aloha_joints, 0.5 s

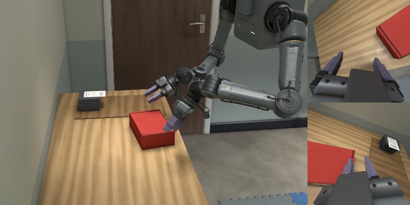R joints 1 19 -47 105 47 -41 -17, 519 -131 143, 87 -5 -49, 16 -91 38, 36. L joints 16 38 -29 110 -51 -63 46, 523 226 158, 58 0 -82, -58 -71 -41, 93. Torso joints 554. Base. Camera 1010 1579 948, -26 -87 -42, -96 29 1
[0.282, 0.668, -0.511, 1.922, -0.891, -1.107, 0.799, 0.99, 0.025, 0.329, -0.826, 1.835, 0.824, -0.715, -0.297, 0.38, 0.554, 0.000, 0.000, 0.000]

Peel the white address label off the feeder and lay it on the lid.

[0.284, 0.665, -0.512, 1.920, -0.895, -1.109, 0.799, 0.99, 0.106, 0.521, -0.795, 1.778, 0.662, -0.712, -0.396, 0.38, 0.554, 0.000, 0.000, 0.000]
